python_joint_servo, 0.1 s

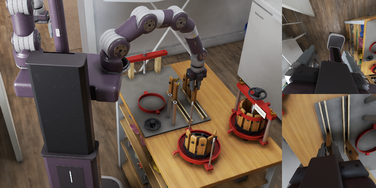R joints 57 60 29 65 0 26 97, 305 -570 126, 1 -1 -100, -43 90 -1, 23. L joints 8 8 15 125 0 32 -8, 347 225 386, 0 0 -100, 0 -100 0, 94. Torso joints 906. Base. Camera -1302 -405 1408, 77 6 -64, 8 -100 1
right.servo_j([1.001, 1.044, 0.508, 1.126, 0.007, 0.453, 1.688])
right.gripper.move(0.023)
left.servo_j([0.132, 0.136, 0.260, 2.185, 0.002, 0.562, -0.134])
left.gripper.move(0.094)
torso.move(0.906)
base.move(0.000, 0.000, 0.000)

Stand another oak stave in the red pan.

right.servo_j([1.002, 1.049, 0.510, 1.123, 0.007, 0.447, 1.687])
left.servo_j([0.132, 0.136, 0.260, 2.185, 0.001, 0.562, -0.133])
